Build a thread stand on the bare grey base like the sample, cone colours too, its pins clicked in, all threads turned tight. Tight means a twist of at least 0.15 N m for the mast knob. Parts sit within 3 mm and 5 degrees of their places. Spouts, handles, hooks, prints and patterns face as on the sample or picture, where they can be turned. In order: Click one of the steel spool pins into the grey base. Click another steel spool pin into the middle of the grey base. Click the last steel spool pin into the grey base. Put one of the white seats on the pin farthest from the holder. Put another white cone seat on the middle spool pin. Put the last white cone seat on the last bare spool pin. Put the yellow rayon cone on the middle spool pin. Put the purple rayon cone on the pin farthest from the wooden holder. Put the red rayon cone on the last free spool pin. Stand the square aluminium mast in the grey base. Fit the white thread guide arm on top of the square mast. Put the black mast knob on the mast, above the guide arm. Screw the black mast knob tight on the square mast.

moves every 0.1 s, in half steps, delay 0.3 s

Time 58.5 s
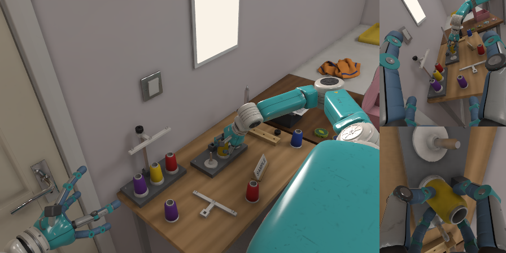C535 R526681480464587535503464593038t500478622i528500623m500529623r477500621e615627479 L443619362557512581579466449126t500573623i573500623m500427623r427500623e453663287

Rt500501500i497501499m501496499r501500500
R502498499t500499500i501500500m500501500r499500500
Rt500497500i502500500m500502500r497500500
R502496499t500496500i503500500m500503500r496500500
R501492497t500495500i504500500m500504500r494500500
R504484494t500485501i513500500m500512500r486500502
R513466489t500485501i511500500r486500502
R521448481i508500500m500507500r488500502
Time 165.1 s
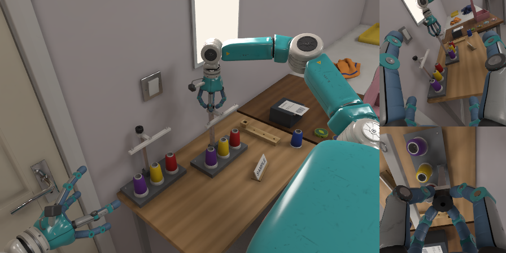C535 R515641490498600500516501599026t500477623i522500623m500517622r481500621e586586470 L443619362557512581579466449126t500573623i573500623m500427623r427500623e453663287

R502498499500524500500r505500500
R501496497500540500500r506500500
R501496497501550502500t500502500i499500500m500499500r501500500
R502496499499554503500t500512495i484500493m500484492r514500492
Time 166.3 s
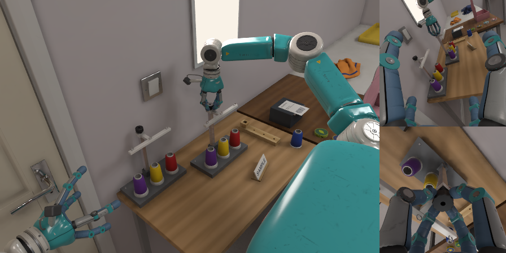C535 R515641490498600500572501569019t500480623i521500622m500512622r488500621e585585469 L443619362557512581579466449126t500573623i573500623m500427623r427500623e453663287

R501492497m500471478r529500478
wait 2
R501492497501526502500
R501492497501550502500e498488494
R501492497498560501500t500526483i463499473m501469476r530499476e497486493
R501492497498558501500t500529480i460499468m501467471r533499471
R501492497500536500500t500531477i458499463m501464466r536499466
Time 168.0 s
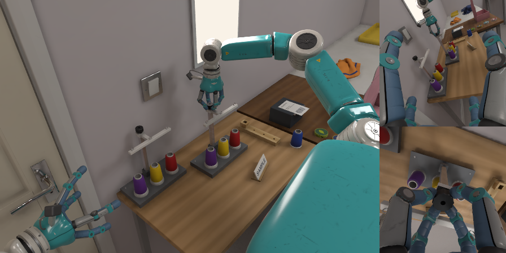C535 R515641490498600500595502531019t500480623i521500622m500511621r489500621e585583468 L443619362557512581579466449126t500573623i573500623m500427623r427500623e453663287

R504498499501422497500
R504500499501410497500t500500499
R502498499502408499500t500502500r499500500e501504502
R502498499502408499500
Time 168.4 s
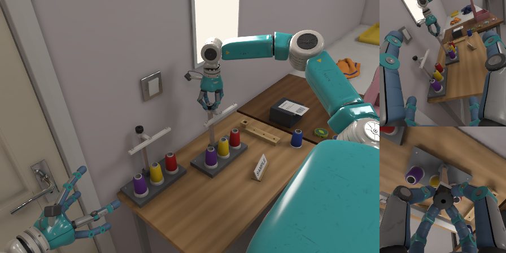C535 R514640490497600500585502553026t500476623i525500623m500515622r486500622e585584469 L443619362557512581579466449126t500573623i573500623m500427623r427500623e453663287

R501498497502408499500
R501498497502408499500i499500500m500499500
R501498497502414499500
R501496497502446499500
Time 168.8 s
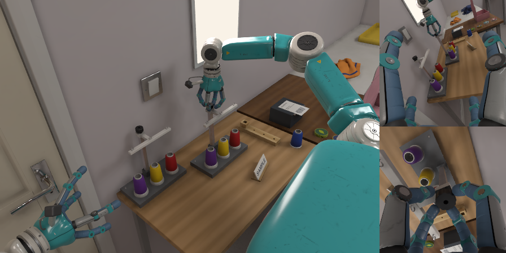C535 R515641490497600500533501594027t500477622i527500622m500517621r484500621e586585469 L443619362557512581579466449126t500573623i573500623m500427623r427500623e453663287

R501496497502480499500m500498500
R501496497500496500500i499500500
hold
Rm500497499
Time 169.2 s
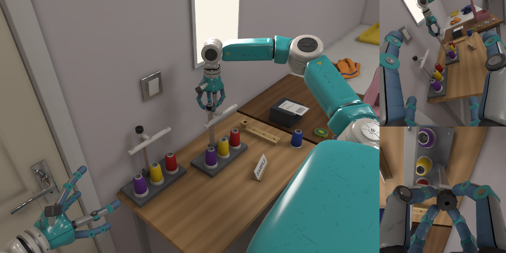C535 R515641490497600500477499597027t500477622i527500622m500518622r484500621e586588470 L443619362557512581579466449126t500573623i573500623m500427623r427500623e453663287

Rt500502501i497500501m500501501r500500502
R501498497500502500500t500503501m500502501r501500502
R501498497500504500500t500503501i496500501
R502498499500506500500t500505500i495500500r504500500
R502496499500510500500t500505500i494500500r505500500
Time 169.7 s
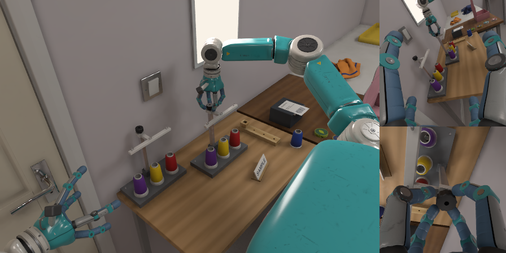C535 R515641490497600500476499597027t500477622i526500623m500518622r484500622e586588470 L443619362557512581579466449126t500573623i573500623m500427623r427500623e453663287

R502496499500524500500t500505500i499500499r501500500
R502496499500544500500t500506497i489500495m500491496r509500495
R502498499498572501500t500518489i471500483m500473484r527500482e498490494
R502496499499596503500t500527479i458500467m500460467r538500465
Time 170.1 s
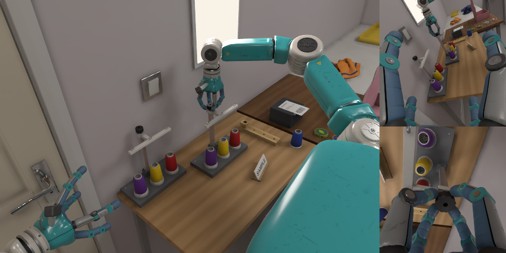C535 R515641490498600500480500598024t500482623i523500624m500520623r485500623e586588470 L443619362557512581579466449126t500573623i573500623m500427623r427500623e453663287

R502496499499606503500t500529477i456500462m500458463r539500461
R502494499499602503500t500527479i455500461r538500462
R502494499498566501500t500524481i455500462m500458463r535500466
Ri456500463m500459464
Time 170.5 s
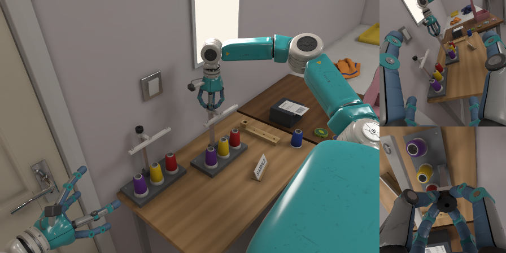C535 R515641490498600500529501596018t500486621i522500623m500518622r489500622e586586469 L443619362557512581579466449126t500573623i573500623m500427623r427500623e453663287

Ri456501463r535501466
hold
Rt500519487i463501475m501465475r529501477
R500494500500500500500t500507496i485500494m500486494r511500494
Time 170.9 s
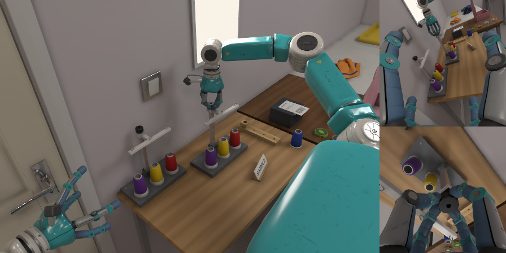C535 R515641490498600500570501571017t500488620i522500623m500519622r491500621e585585469 L443619362557512581579466449126t500573623i573500623m500427623r427500623e453663287

R500494500500496500500t500499500i501500500m500501500r499500500
R502494499500486500500t500498500i502500500m500501500r498500500
R502496499500472500500t500497500i503500500m500502500r497500500
R502498499500444500500t500496499i503500499m500503499r497500499e501502502
R502498499502420499500t500492501i504500499m500504499r489500500
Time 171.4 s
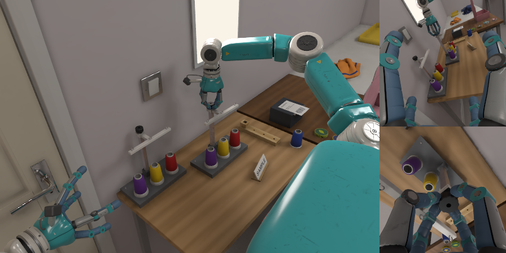C535 R515641490498600500568501574021t500487621i524500624m500521623r489500622e585585469 L443619362557512581579466449126t500573623i573500623m500427623r427500623e453663287

R502498499502408499500t500492502i502500500m500505500r488500501
R501498497501406497500t500493502i499500500r490500502
R501498497501406497500i497500501m500500501
R501498497502406499500t500498501i497500500e501504502
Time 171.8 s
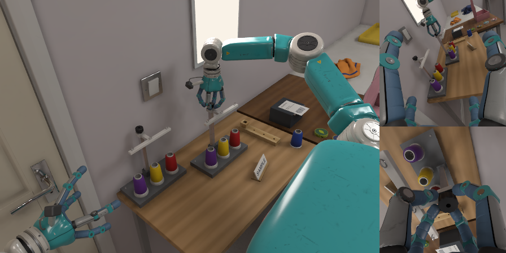C535 R515641490497600500528500596030t500481621i527500623m500524622r483500621e586586469 L443619362557512581579466449126t500573623i573500623m500427623r427500623e453663287

R502496499502406499500
R502496499502404499500
R502498499502404499500
R502498499502412499500
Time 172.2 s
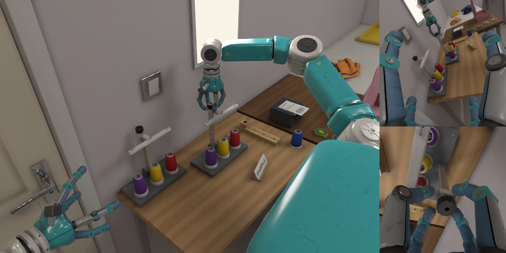C535 R515641490498600500460499592037t500476623i526500623m500526623r476500623e586588470 L443619362557512581579466449126t500573623i573500623m500427623r427500623e453663287

R501496497502444499500
hold
hold
R502498499
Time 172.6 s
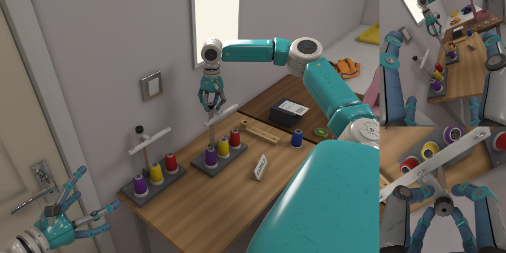C535 R515641490498600500412498548036t500476623i525500623m500525623r476500623e586590471 L443619362557512581579466449126t500573623i573500623m500427623r427500623e453663287

hold
hold
R502498499
R503500501
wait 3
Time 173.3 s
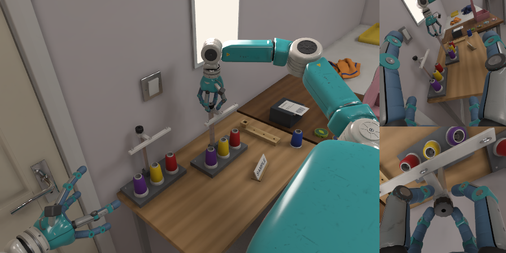C535 R515641490498600500411498545036t500476623i525500623m500525623r476500623e586590472 L443619362557512581579466449126t500573623i573500623m500427623r427500623e453663287

R501496497500502500500t500505500i495500500m500494500r504500500
R501496497500504500500
R501496497500506500500t500505500i495500500r504500500
R502498499500510500500t500505500i495500500m500494499r505500500
R502498499500524500500t500505500i495500500m500494499r505500500
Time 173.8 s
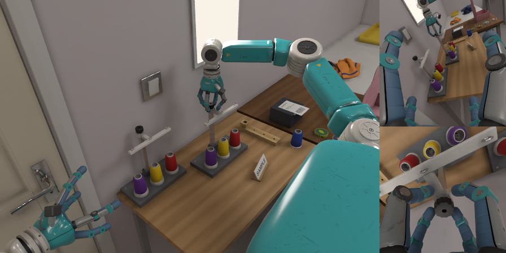C535 R515641490498600500411498546035t500476623i525500623m500525623r476500623e586590472 L443619362557512581579466449126t500573623i573500623m500427623r427500623e453663287

R502496499498542501500t500505500i495500500m500494500r505500500
R501496497498564501500t500500499i495500500m500499500r499500500e498488494
R502498499498582501500t500508496i490500495m500489495r511500495
R502498499499590503500t500521487i473500482m500470480r529500481
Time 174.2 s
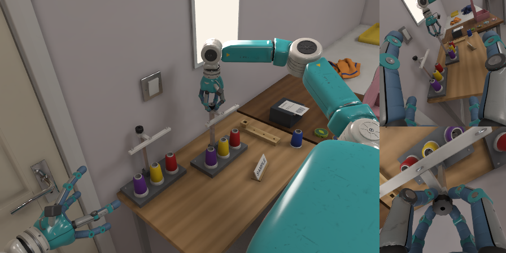C535 R515641490498600500416498554024t500482624i519500623m500519624r480500623e586590472 L443619362557512581579466449126t500573623i573500623m500427623r427500623e453663287

R502498499499592503500t500531478i462500467m500459464r542500465
R502496499498594501500t500532475i461500463m500458460r543500461
R501494497498594501500m500458461r542500462
R501494497498594501500t500531476e499484492
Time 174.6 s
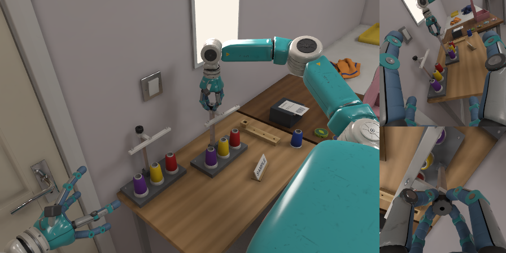C535 R515641490498600500457499590021t500483623i515500623m500518623r481500623e586588471 L443619362557512581579466449126t500573623i573500623m500427623r427500623e453663287

R503494497499596503500i462500465r542500463
R504494499501596502500t500527479i465500467r543500462
R506494500498590501500t500525480i467500469
R506494498498558501500
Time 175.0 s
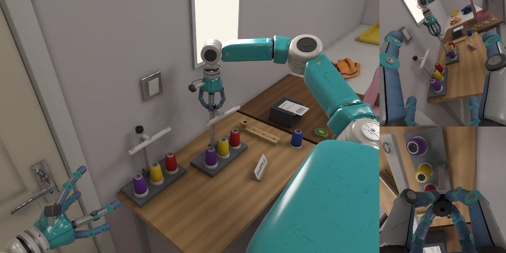C535 R515642490498600499523501597018t500487621i512500621m500519623r480500623e585587470 L443619362557512581579466449126t500573623i573500623m500427623r427500623e453663287

hold
R505494496501508502500t499525482i470501473m499457460r547501459
Rt499525481i472501475m498459461r549501458
Rt499525481i472501476m498459461r549501458
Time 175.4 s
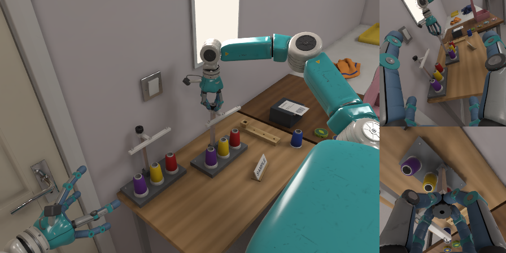C535 R514642490498600500571501570016t500488620i509500620m500518623r477500624e585585469 L443619362557512581579466449126t500573623i573500623m500427623r427500623e453663287

Rt499526480i472501476m497460461r549501457
R499498498t499526481i472501477m497460461r549501457
R496500500t499525481i473501477m496460461r549501457
R494502500t498525481i473502478m496460461r549501457
R496502500t498525481i473502478m496460461r549501456
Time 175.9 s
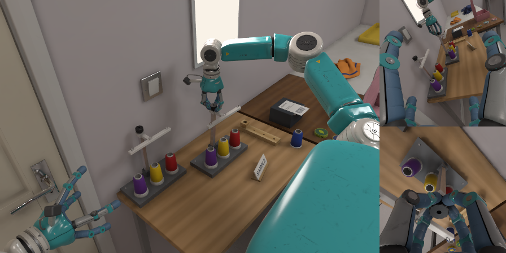C535 R515641490498600500573501568014t500488621i508500619m500516622r475500624e585585469 L443619362557512581579466449126t500573623i573500623m500427623r427500623e453663287

R497496499t498525481i474502479m496460461r549501456
R499494498t498525482i475502480m495460462r549501456
Rt498525481i475502480m495460461r549501455
R501492497t498525482i475502481m495460461r549501455
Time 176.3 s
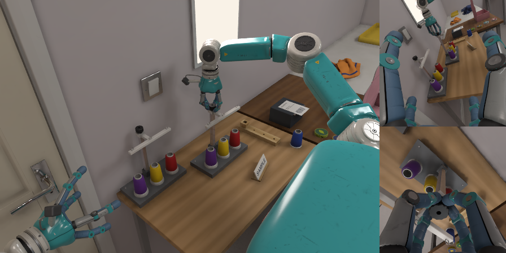C535 R513642490498600500574501568014t500488621i508500619m500515622r475500624e584585469 L443619362557512581579466449126t500573623i573500623m500427623r427500623e453663287

Rt498525482i476502482m495460462r549501455
Rt498525482i476502482m494460461r549501454
Rt498525482i477502483m494460461r549501454
Rt498525482i477502483m494460461r549501454
R499492498t498525482i478502484m494460461r549501454
R499490498t497525482i478502484m493460461r549501453
Rt497525482i478502485m493460461r549501453
R500490496t497525482i479502485m493460460r549501453
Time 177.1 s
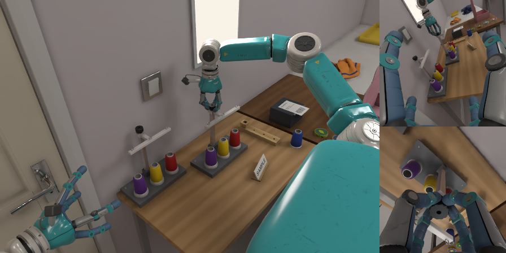C535 R513642490498600500574501568014t500488621i508500619m500515622r475500624e584585469 L443619362557512581579466449126t500573623i573500623m500427623r427500623e453663287

Rt497525482i479502486m493460461r549501453
Rt497525482i479502486m493460461r549501453
R501490497500500500500t497525482i480502486m492460461r549501453
R502490499500494500500t497525482i480502486m492460460r549501452
R504492500501490502500t497525482i481502487m492460460r549501452
R505492502501490502500t497525482i481502487m492460459r549501452
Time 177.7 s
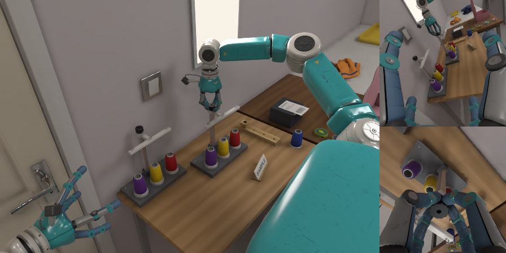C535 R513641490498600500573501568015t500487621i509500620m500515622r476500624e584585469 L443619362557512581579466449126t500573623i573500623m500427623r427500623e453663287

R505492502502492499500t497525482i481502487m492459459r549501452
R503492501502496499500t497525482i481502487m492460459r549501451
Rt497525482i481503488m492460460r549501451
Rt497525482i482503488m492460460r549501451
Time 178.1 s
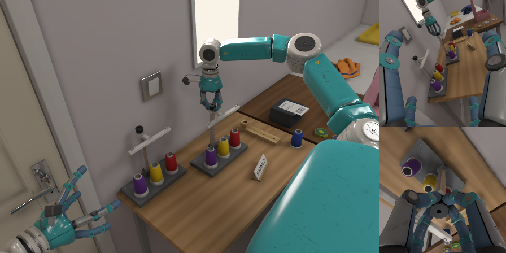C535 R514641491498600500569502572015t500487621i509500620m500515622r476500624e584586469 L443619362557512581579466449126t500573623i573500623m500427623r427500623e453663287

Rt497525482i482503488m492460460r549501451
Rt498517490i487502493m494467475r539501473
R503490497t500504498i497500498m498491496r511500496
Rt500499500i501500500m500501500r499500500
Rt500498500i502500500m500502500r498500500
R502490499t500497500i503500500m500503499r498500500
R502490499t500494500i508500500m500504499r497500499
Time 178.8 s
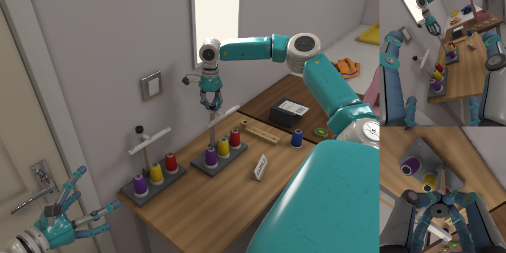C535 R514641491498600500568501573016t500487622i509500621m500516623r475500624e584586469 L443619362557512581579466449126t500573623i573500623m500427623r427500623e453663287

R502484499t500483500i519500502m500514500r489500498
R502468499t500477501i527500502m500521501r482500498
R506450493t500472501i532500502m500527501r477500499
R517438483t500478501i527500501m500523501r482500500e515470490
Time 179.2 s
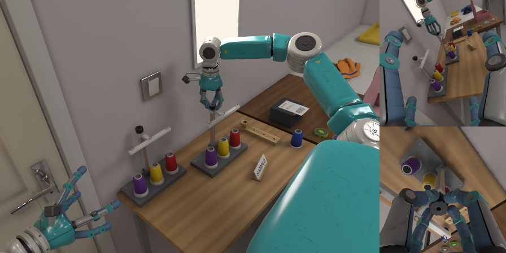C535 R514640491498600500568501573023t500483622i512500621m500519622r471500625e584585469 L443619362557512581579466449126t500573623i573500623m500427623r427500623e453663287

R531438470t500486500m500516500r491500500e533466491
R549452455e557470497
R561470442498500501500e571478500
R564480438e575482500
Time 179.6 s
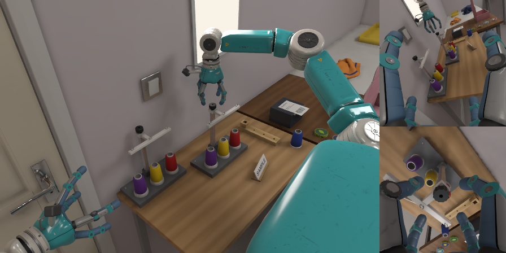C535 R515631489498600500568501573076t500455623i543500623m500544624r451500624e585581467 L443619362557512581579466449126t500573623i573500623m500427623r427500623e453663287

R559484442
R546486454
R531490470
R514494486
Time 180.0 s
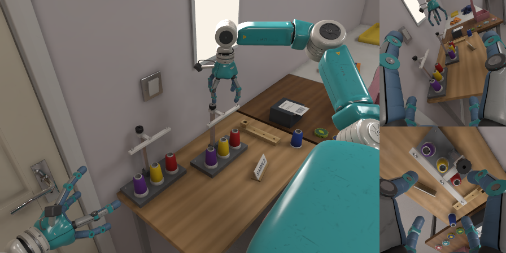C535 R527623478498600500568501573089t500449623i551500623m500551623r449500623e599576467 L443619362557512581579466449126t500573623i573500623m500427623r427500623e453663287

R505496496
hold
hold
hold
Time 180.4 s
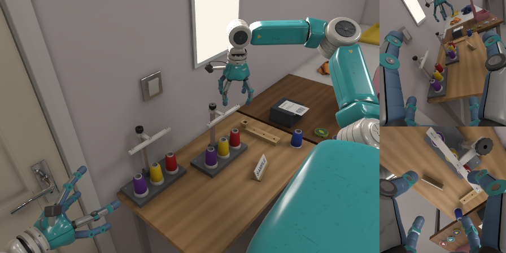C535 R534622471498600500568501573090t500449623i551500623m500552623r449500623e607575466 L443619362557512581579466449126t500573623i573500623m500427623r427500623e453663287

hold
R502500499
R502502499
hold
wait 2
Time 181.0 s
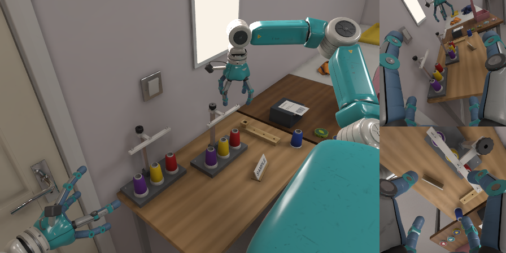C535 R534622472498600500568501573090t500449623i551500623m500552623r449500623e607575466 L443619362557512581579466449126t500573623i573500623m500427623r427500623e453663287

R484500515t500508500i493500500m500493500r507500500
R466504535t500513500i488500500m500489500r511500500
R447506551m500489500r511500500
R438510561t500510500i488500500m500488500r512500500
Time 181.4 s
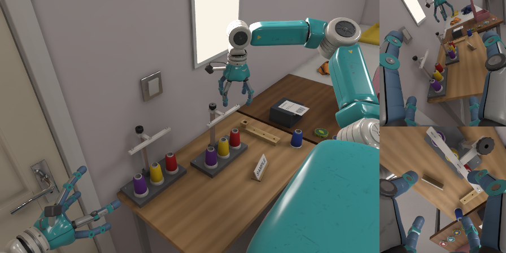C535 R533622472498600500568501573089t500449623i551500623m500552623r449500623e607575466 L443619362557512581579466449126t500573623i573500623m500427623r427500623e453663287

R438520561t500503499i494500499m500494499r506500499e423516496
R446532554t500515496i477500494m500477494r523500494
R466538533t500503500i496500500m500495500r504500500
R488538513t500512497i483500495m500483495r517500495
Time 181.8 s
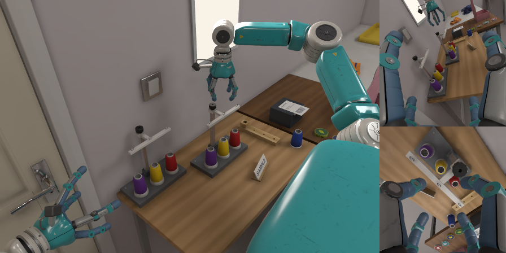C535 R522625483498600499568502573064t500462623i539500623m500539624r461500624e595577467 L443619362557512581579466449126t500573623i573500623m500427623r427500623e453663286

R501522502t500496502i507500502m500506502r494500502
hold
R501498497502500499500i509500503
hold
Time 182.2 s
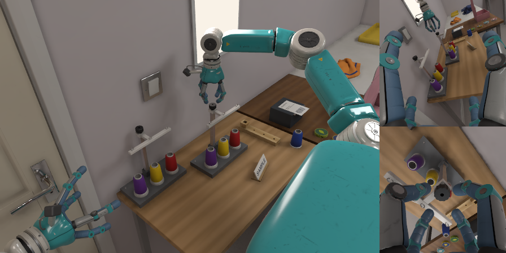C535 R515633490498600499568502573041t500472621i525500621m500526621r474500621e585582467 L443619362557512581579466449126t500573623i573500623m500427623r427500623e453663287

Rt500504501i497500501m500497501r503500501
R504504499t500505500i495500500
R504514499t500505500r505500500
R504520499t500506500i494500500m500495500r506500500
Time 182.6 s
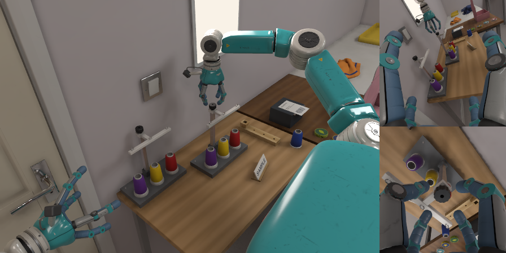C535 R515634490498600500568501573053t500467623i533500623m500533623r467500623e585582467 L443619362557512581579466449126t500573623i573500623m500427623r427500623e453663287

R504520499t500505500i495500500m500494500r506500500
R501518497t500505500i495500500m500494500r505500500
R501516497t500506500i495500500m500494500r506500500
Rt500505500i495500500m500494500r506500500
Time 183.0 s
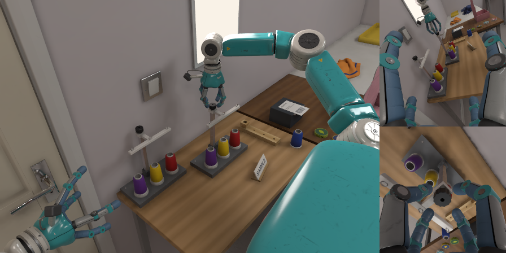C535 R515637490498600500568501573041t500473623i527500623m500528623r473500623e586583468 L443619362557512581579466449126t500573623i573500623m500427623r427500623e453663287

R502500499t500505500i495500500m500494500r506500500
Rt500506500i495500500m500494500r506500500
Rt500505500i495500500m500494500r506500500
Rt500502500i495500500m500499500r501500500
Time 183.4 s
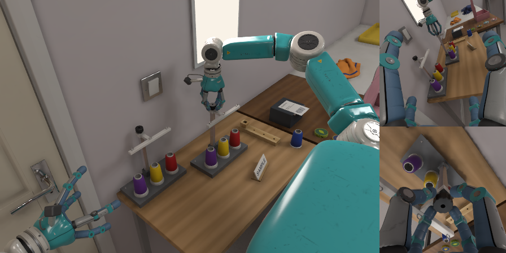C535 R515640489498600500568501573028t500480623i522500623m500521624r479500624e586584469 L443619362557512581579466449126t500573623i573500623m500427623r427500623e453663287

R502498499t500502499i498500499m500496498r503500498
R501500502t500515492i480500489m500478488r521500488
Rt500526483i466500475m500464474r536500474
R501500502
R499500503i468500477
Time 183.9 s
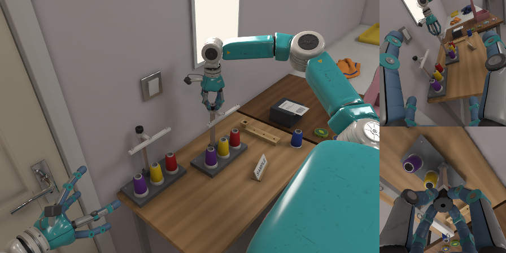C535 R515640489498600500568501573024t500482624i518500624m500519624r481500624e586584469 L443619362557512581579466449126t500573623i573500623m500427623r427500623e453663287

R501498502
Rt500525483i466500475m500464473r535500474
Rt500528480i463500470m500461468r538500469
Rt500524484i468500477m500466475r533500476
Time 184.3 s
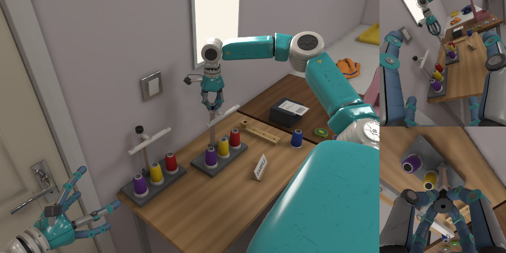C535 R515641490498600500568501573020t500484623i517500622m500517623r483500623e586585469 L443619362557512581579466449126t500573623i573500623m500427623r427500623e453663287

hold
Rt500524485
Rt500519489i475500484m500472483r527500483
Rt500507497i490500496m500490496r510500496
Rt500499500i501500500m500501500r499500500
Rt500498500i502500500m500502500r498500500
Rt500497500i503500500m500503500r497500500
Rt500496500i503500500m500504500r497500500
Rt500487500i512500500m500512500r488500500
Rt500483500i517500500m500516500r483500500
hold
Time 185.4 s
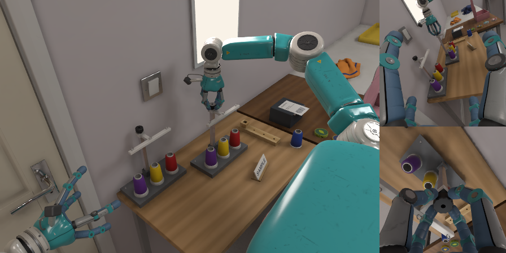C535 R515641490498600500568501573025t500481623i519500623m500520624r481500623e586585469 L443619362557512581579466449126t500573623i573500623m500427623r427500623e453663287

hold
Ri504500500
hold
hold
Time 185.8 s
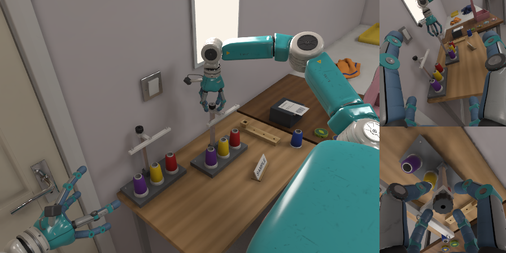C535 R515641490498600500568501573054t500466623i533500623m500533624r467500623e586585469 L443619362557512581579466449126t500573623i573500623m500427623r427500623e453663287

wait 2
R502494499
hold
R501488497
R501482497
R499474498
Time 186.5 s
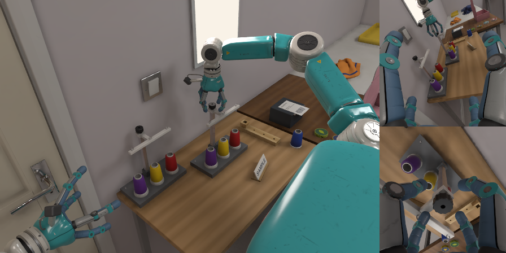C535 R515641490498600500568501573060t500463623i536500623m500537624r463500623e586585469 L443619362557512581579466449126t500573623i573500623m500427623r427500623e453663287

R500468500
R502470499
R502478499
R502486499
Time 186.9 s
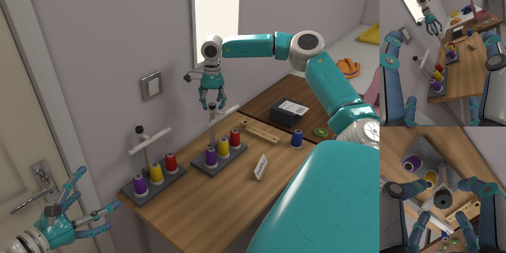C535 R515637490498600500568501573060t500463623i536500623m500537624r463500623e585584468 L443619362557512581579466449126t500573623i573500623m500427623r427500623e453663287

hold
hold
hold
R506476493t500492500i508500500m500508500r492500500
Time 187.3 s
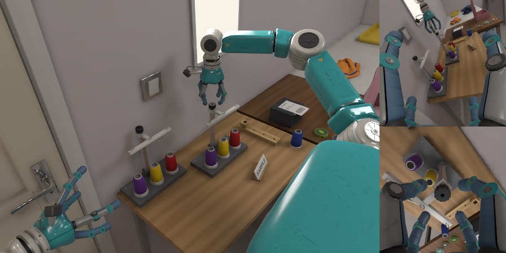C535 R515633490498600500568501573060t500463623i536500623m500537624r463500623e585582468 L443619362557512581579466449126t500573623i573500623m500427623r427500623e453663287

R514454486t500485500i515500500m500515500r485500500
R534452465
R554464446e566470498
R567476435m500504499e579474499
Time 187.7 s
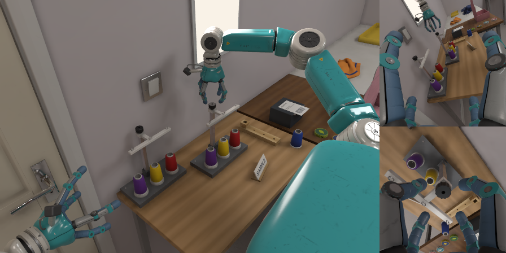C535 R516630490498600500568501573066t500460623i539500623m500540624r460500623e585582467 L443619362557512581579466449126t500573623i573500623m500427623r427500623e453663287

R566482433498500501500i502500500e577484498
R554488446e559492498
R537492464
R518494480
